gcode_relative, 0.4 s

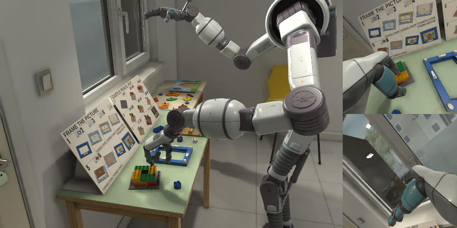R 822 -79 1349, 7 98 -21, 98 -3 19, 119, tips 21 -14 152, 30 130 154, 6 130 155. L 448 596 826, -1 -18 -98, -90 -42 9, 26, tips 22 -26 153, 22 -91 155, 9 -54 92. Camera -134 1556 1510, 44 -81 -38, -89 -46 -3

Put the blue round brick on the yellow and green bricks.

T1 G91 G1 X0.2 Y0.0 Z0.0
T2 G91 G1 X-4.7 Y2.4 Z-0.4 A0.0 B0.0 C2.5 S33.7
T2 M100 (thumb) -0.1 7.1 0.0
T2 M100 (index) 0.0 -7.4 0.0
